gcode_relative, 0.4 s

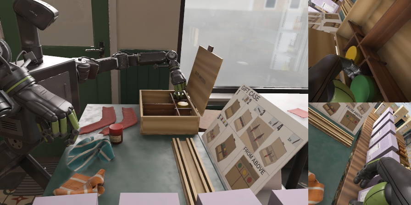R 321 -263 1051, -1 1 -100, 97 26 0, 28, tips 15 25 124, 24 69 125, 6 69 125, -10 40 66, -22 39 59. L 443 574 889, 24 9 -97, -38 92 -1, 49, tips 15 -14 124, 24 -78 126, 6 -77 125, -10 -43 56, -22 -42 51. Base. Camera 666 -646 1347, -27 88 -38, 95 30 4

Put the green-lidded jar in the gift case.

T1 G91 G1 X0.0 Y0.0 Z0.0 A0.0 B0.0 C0.0 S28.3
T2 G91 G1 X-0.3 Y0.2 Z-9.1 A0.0 B0.0 C0.0 S34.3
